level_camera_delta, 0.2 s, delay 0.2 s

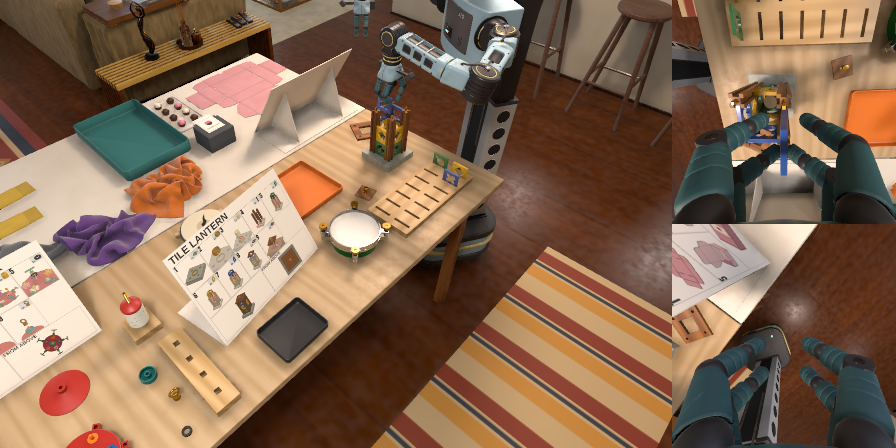R 96 883 1951, 0 100 0, 5 1 100, 36, tips 19 -26 131, 19 26 131, -19 26 131, -19 -25 131. L 172 878 1422, 0 100 -1, -72 0 -70, 31, tips 19 24 131, 19 -23 131, -19 -9 127, -19 9 127. Base. Camera 1157, -1 72 69, 100 1 0

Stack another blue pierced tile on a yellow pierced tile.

R500500500500500500501t500500500i500500500m500499500r500500500 L500520499501500500501i500500500m500515492r500485491 B500500500
